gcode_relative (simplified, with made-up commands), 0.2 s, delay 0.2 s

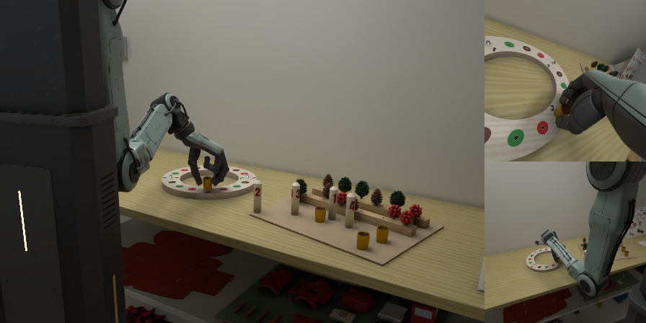R 532 -75 58, 0 0 -100, 49 -87 0, 29, tips 19 32 148, 31 81 150, 7 80 150, -13 52 67. Base. Camera -813 -559 506, 93 26 -26, 27 -96 1

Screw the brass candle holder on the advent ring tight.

G91 G1 X-0.4 Y-0.3 Z0.2 A0.0 B-0.1 C13.9 S31.2
M100 (ring) 0.1 -0.6 3.2
